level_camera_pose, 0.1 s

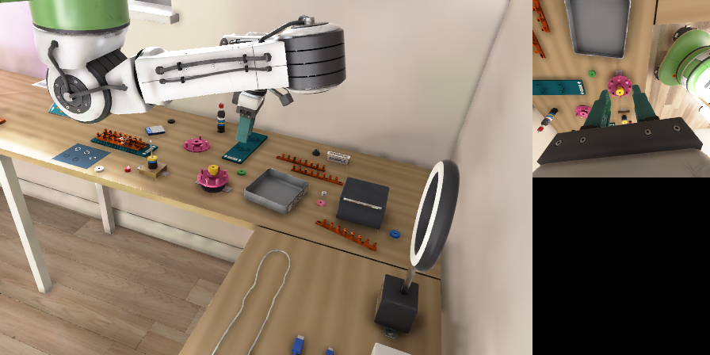R -22 481 940, -15 99 4, -22 0 -97, 40. Base. Camera 684, 4 55 84, 100 -7 0
R494620485485599504478500403040 B500500500

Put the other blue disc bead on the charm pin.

R508621481486599506463500407040
